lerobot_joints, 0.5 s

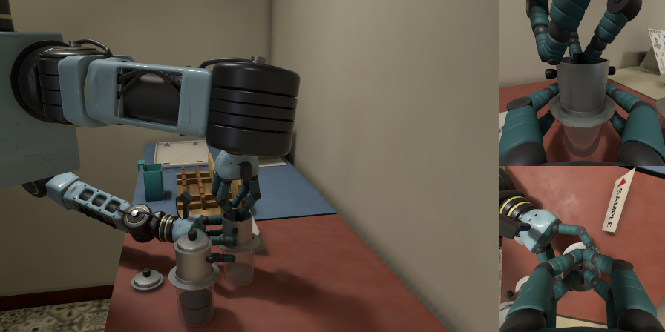R joints 88 85 -100 135 -96 72 -106, 353 -260 159, 7 16 -98, 91 -41 0, 0, tips 18 -5 131, 19 8 131, -19 9 132, -19 -11 132. L joints 19 1 -79 78 -103 -13 -147, 344 -272 90, 43 -90 -4, -90 -43 0, 55, tips 19 36 131, 19 -35 131, -19 -39 131, -19 41 131. Torso joints 792. Base. Camera -188 -780 498, 71 63 -32, 66 -75 0
{"right_j1.pos": 88.3, "right_j2.pos": 84.8, "right_j3.pos": -99.8, "right_j4.pos": 134.5, "right_j5.pos": -95.6, "right_j6.pos": 72.4, "right_j7.pos": -106.3, "right_grip.pos": 0, "right_thumb_x.pos": 18.4, "right_thumb_y.pos": -5.3, "right_thumb_z.pos": 130.6, "right_index_x.pos": 18.6, "right_index_y.pos": 7.8, "right_index_z.pos": 130.6, "right_middle_x.pos": -18.6, "right_middle_y.pos": 8.8, "right_middle_z.pos": 131.8, "right_ring_x.pos": -18.6, "right_ring_y.pos": -11.1, "right_ring_z.pos": 131.7, "left_j1.pos": 18.9, "left_j2.pos": 1.0, "left_j3.pos": -78.9, "left_j4.pos": 77.8, "left_j5.pos": -103.1, "left_j6.pos": -12.6, "left_j7.pos": -147.2, "left_grip.pos": 50, "left_thumb_x.pos": 18.6, "left_thumb_y.pos": 36.2, "left_thumb_z.pos": 130.5, "left_index_x.pos": 18.6, "left_index_y.pos": -35.4, "left_index_z.pos": 130.9, "left_middle_x.pos": -18.6, "left_middle_y.pos": -39.0, "left_middle_z.pos": 130.9, "left_ring_x.pos": -18.6, "left_ring_y.pos": 41.1, "left_ring_z.pos": 131.1, "t1.pos": 791.7, "forward.pos": 0.0, "left.pos": 0.0, "turn_left.pos": 0.0}

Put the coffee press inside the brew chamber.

{"right_j1.pos": 88.7, "right_j2.pos": 83.6, "right_j3.pos": -101.3, "right_j4.pos": 138.1, "right_j5.pos": -108.3, "right_j6.pos": 76.0, "right_j7.pos": -33.4, "right_grip.pos": 0, "right_thumb_x.pos": 18.4, "right_thumb_y.pos": -2.7, "right_thumb_z.pos": 130.0, "right_index_x.pos": 18.6, "right_index_y.pos": 3.5, "right_index_z.pos": 129.4, "right_middle_x.pos": -18.6, "right_middle_y.pos": 1.6, "right_middle_z.pos": 129.3, "right_ring_x.pos": -18.6, "right_ring_y.pos": -4.6, "right_ring_z.pos": 129.1, "left_j1.pos": 19.4, "left_j2.pos": 1.0, "left_j3.pos": -79.6, "left_j4.pos": 77.5, "left_j5.pos": -103.5, "left_j6.pos": -13.2, "left_j7.pos": -146.1, "left_grip.pos": 36, "left_thumb_x.pos": 18.6, "left_thumb_y.pos": 17.2, "left_thumb_z.pos": 127.0, "left_index_x.pos": 18.6, "left_index_y.pos": -5.3, "left_index_z.pos": 123.0, "left_middle_x.pos": -18.6, "left_middle_y.pos": -7.7, "left_middle_z.pos": 124.0, "left_ring_x.pos": -18.6, "left_ring_y.pos": 10.3, "left_ring_z.pos": 125.2, "t1.pos": 792.6, "forward.pos": -0.2, "left.pos": 0.1, "turn_left.pos": 0.0}
